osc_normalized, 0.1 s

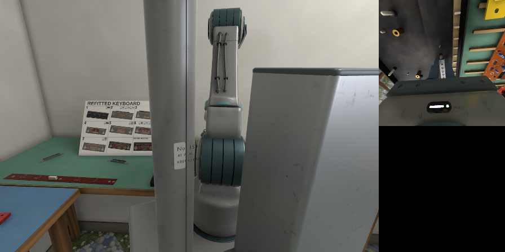R 383 -220 27, -7 -14 -99, 92 -38 -1, 13. Base. Camera -277 202 445, 90 -32 -30, -34 -94 1

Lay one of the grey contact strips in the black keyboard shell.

[-0.001, 0.000, -0.004, 0.000, 0.000, 0.000, 1.00, 0.000, 0.000, 0.000]
